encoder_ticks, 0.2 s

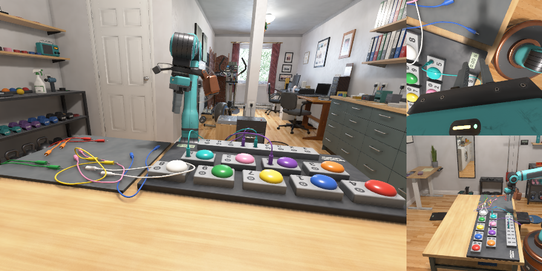R joints -22 -17 117 -7 78 -111, 469 139 163, 9 -9 -99, -72 -70 0, 25. Base. Camera 1115 511 289, -89 -35 -29, -38 92 3
1794,1854,3374,1970,2930,790,25,0,0,2048

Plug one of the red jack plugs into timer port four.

1929,1873,3361,2062,2965,679,25,0,0,2048
